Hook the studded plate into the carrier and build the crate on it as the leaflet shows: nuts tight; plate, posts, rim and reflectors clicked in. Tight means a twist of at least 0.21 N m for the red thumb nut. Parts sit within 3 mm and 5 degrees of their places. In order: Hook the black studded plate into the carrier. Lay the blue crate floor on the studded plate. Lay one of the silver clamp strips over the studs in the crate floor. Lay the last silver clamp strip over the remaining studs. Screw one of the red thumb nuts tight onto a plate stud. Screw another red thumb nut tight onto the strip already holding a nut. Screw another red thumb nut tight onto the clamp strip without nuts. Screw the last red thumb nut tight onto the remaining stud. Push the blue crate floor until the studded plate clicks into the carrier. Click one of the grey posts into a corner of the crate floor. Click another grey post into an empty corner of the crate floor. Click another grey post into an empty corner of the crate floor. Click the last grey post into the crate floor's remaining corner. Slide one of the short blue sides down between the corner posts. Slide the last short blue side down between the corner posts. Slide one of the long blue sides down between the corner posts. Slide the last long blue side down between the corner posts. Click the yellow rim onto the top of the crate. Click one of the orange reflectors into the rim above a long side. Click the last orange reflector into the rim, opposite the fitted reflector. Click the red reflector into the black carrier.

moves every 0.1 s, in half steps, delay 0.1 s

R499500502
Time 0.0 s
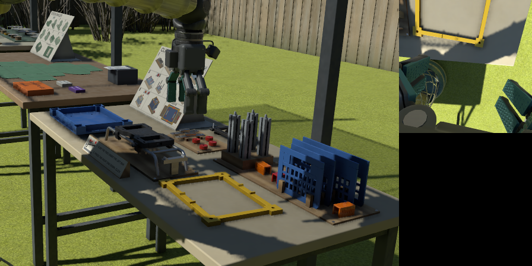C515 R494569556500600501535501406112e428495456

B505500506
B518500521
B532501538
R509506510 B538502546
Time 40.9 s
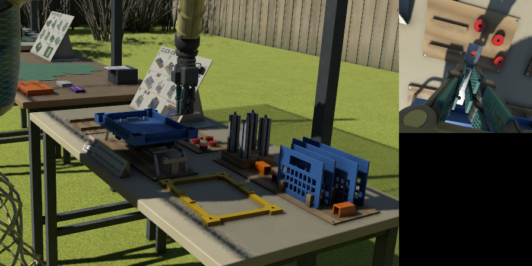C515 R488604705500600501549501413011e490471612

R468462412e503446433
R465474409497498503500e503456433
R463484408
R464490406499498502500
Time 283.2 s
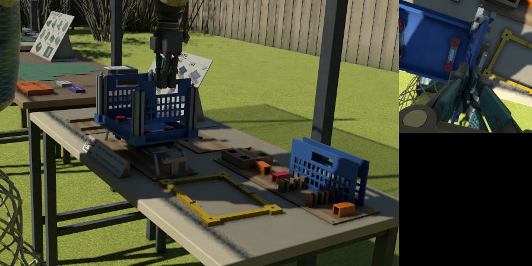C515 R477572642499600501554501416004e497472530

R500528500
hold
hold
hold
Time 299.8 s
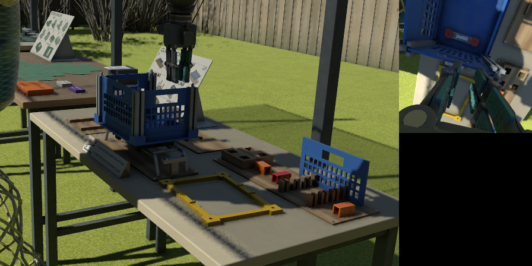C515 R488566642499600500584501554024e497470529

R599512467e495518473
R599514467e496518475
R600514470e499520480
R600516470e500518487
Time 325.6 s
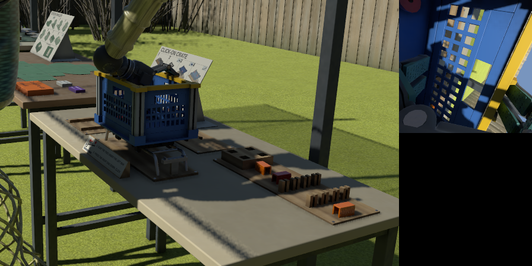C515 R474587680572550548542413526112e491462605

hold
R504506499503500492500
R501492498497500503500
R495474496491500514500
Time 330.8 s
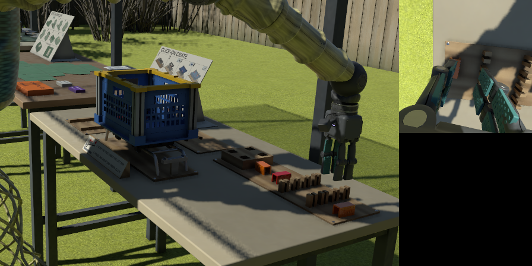C515 R590609576500600500462500593040e499495520

R506508494500496500500
R508508494500496500500
R508508496500496500500
R506506496
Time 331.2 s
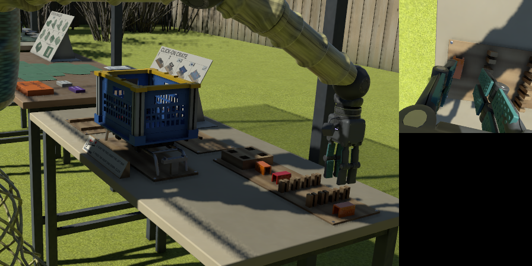C515 R592611574500600500460500592040e499496521

R506506494500498500500
R506506494500496500500
R504510501500494500500e499518497
R503514516500492500500e497552486
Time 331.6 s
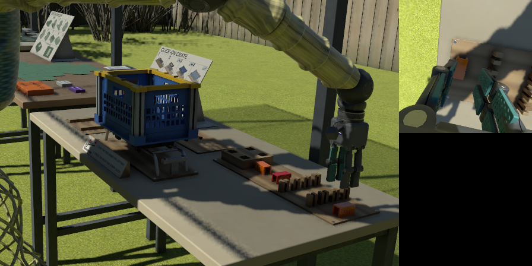C515 R593613573499600500457500590040e500498522

R503514516502494501500
R506508494500498500500
R510498478499500497500
R506496479e476588453
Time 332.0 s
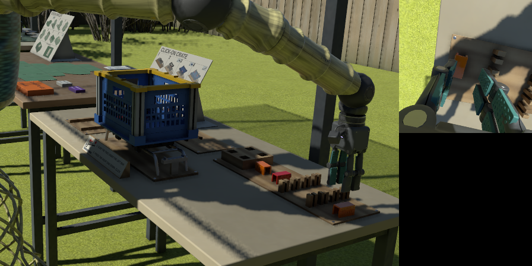C515 R595615573499600500454500589040e499507520

hold
hold
hold
hold
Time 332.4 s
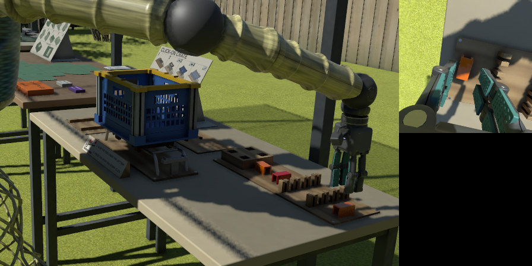C515 R596615571500600500454500589040e497518514

hold
hold
hold
R499498502
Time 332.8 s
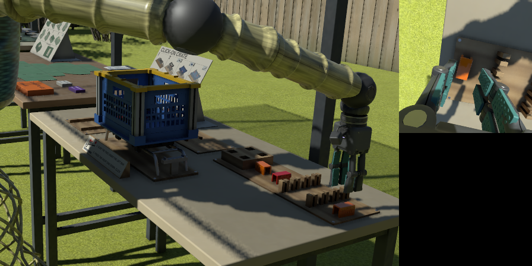C515 R595615571500600500454500589040e496518514

hold
hold
hold
R499508504e495538496
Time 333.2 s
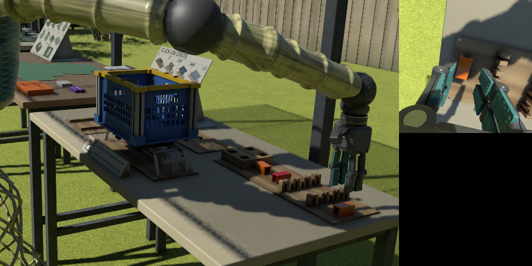C515 R595615571500600500454500589040e497518514

R500512500e490556492
Re490534492
hold
hold
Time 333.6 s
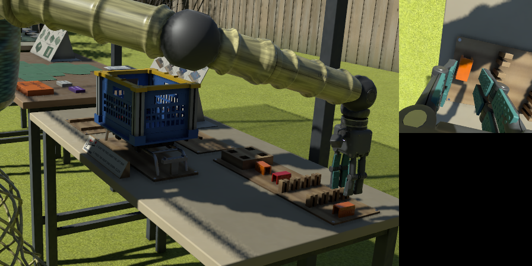C515 R595617571500600500454500589040e495525513

hold
hold
hold
hold
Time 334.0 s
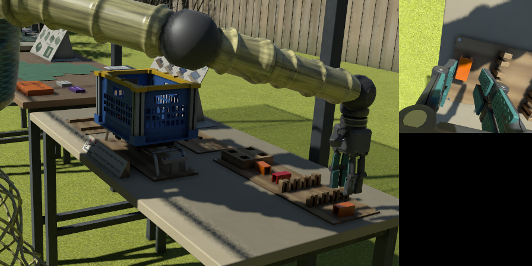C515 R595616571500600500454500589040e495525513

hold
R500524500498510499500
R503550497498520499500
R503554499500516500500
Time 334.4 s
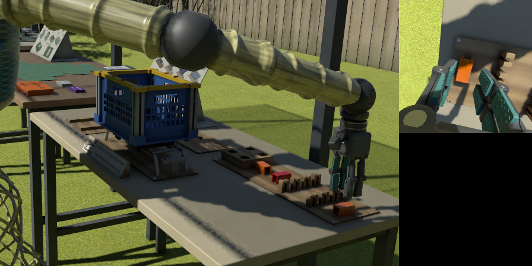C515 R595620571500600499459501591040e495526514

R500542500500508500500e502524513
R499530502e500522511
R498524499
R499514502
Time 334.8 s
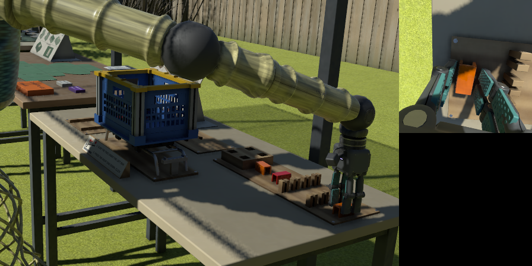C515 R596629571500600499464501593040e496531517

hold
hold
R497498501501500498460
hold
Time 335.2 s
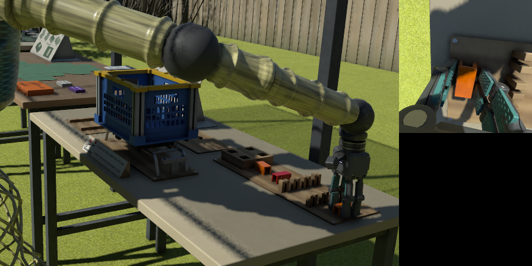C515 R596631571500600499464501593040e496532518

R500498500500500500500
R500498500
hold
hold
R494458506500508500500
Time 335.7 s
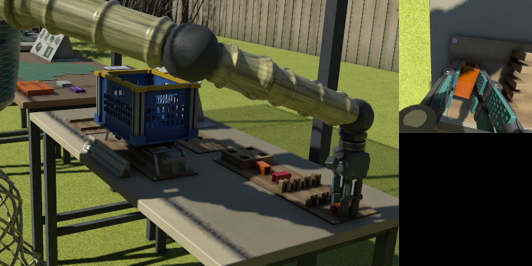C515 R596631570500600500464500593025e496532518

R484422515500516500500
R463420533500518500500e493466466
R441442553499518502500e490476469
R433454563499520502500e494480476
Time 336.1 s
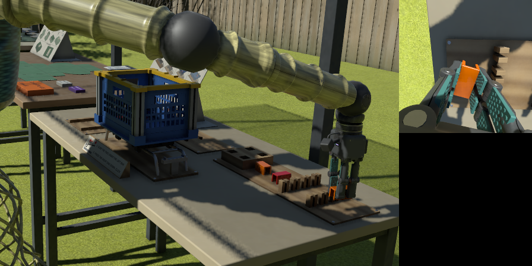C515 R592619574501600500473500596025e495526512

R433454567500522500500e494480481
R432454565499524502500e495482485
R431454567501522503500e497482490
R431454567501520503500e499486496
